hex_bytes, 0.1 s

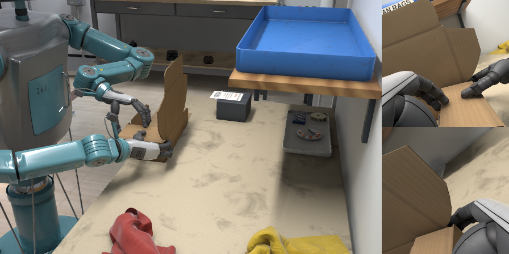R -109 551 1066, 19 18 97, 92 31 -23, 68, tips 18 7 124, 21 87 125, 5 92 125. L -185 542 1128, 29 86 -43, -94 33 2, 71, tips 15 -4 125, 21 -90 125, 4 -90 125. Base. Camera 621, 0 43 90, 100 1 0

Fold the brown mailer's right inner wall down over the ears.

8118037F38768208534E48007F28008008008008008008007CD8008656C07C77C449080080080080080080080580880C800800800
